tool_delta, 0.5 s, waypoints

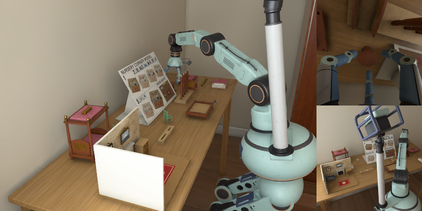R 92 592 1754, -4 100 -6, -59 -7 -80, 67, tips 0 -41 146, 36 21 146, -36 20 146. Base. Camera 666, -1 40 92, 100 2 0

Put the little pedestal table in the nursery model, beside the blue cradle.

R493496549500500500501i500500500m499501500 B500500500
